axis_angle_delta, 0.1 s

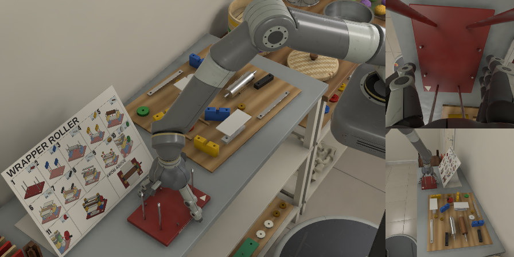R 520 387 33, 0 0 -100, 99 -15 0, 152, tips 0 -94 175, 30 92 178, 0 91 178, -30 91 178. Base. Camera -48 1265 1397, 34 -61 -71, -88 -47 -2

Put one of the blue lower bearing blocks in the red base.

position: 0.0 0.0 3.7; rotation: -0.26 0.85 -0.46 0.1; thumb: 0.0 0.0 0.1; index: 0.0 -0.1 0.0; middle: 0.0 -0.1 0.0; ring: 0.0 0.0 0.0
base: 0.0 0.0 0.0
